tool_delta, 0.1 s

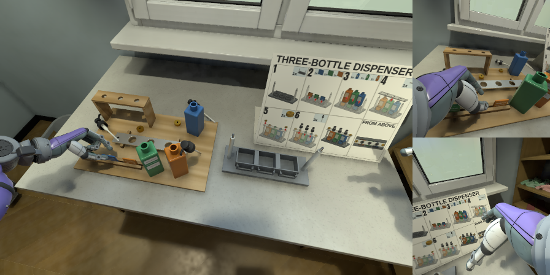R 453 331 241, -43 78 46, 74 0 67, 96, tips 15 -12 123, 21 106 124, 4 106 125, -13 107 122. L -307 499 304, 67 74 -6, -10 0 -100, 9, tips 15 -30 125, 15 -64 125, 6 -44 75, -10 -41 66. Base. Head 3 54. Camera 574, 0 81 58, 100 0 0

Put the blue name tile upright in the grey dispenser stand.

R500500500t500500500r500500500 L489499512500500500501t500500500i499499500m500500500r500500500 E500499
